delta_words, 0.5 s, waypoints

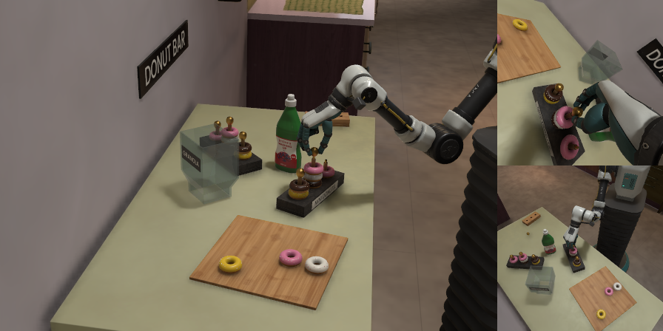R 194 787 1682, -2 100 0, -99 -2 -12, 16, tips 15 31 125, 24 61 126, 6 61 125, -10 42 56, -22 41 51. Base. Camera 935, 1 45 89, 100 -1 0

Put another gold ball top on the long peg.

R down 5 away 1 close 15t501514496i499492498m500494497r500500500l500501500 B500500500
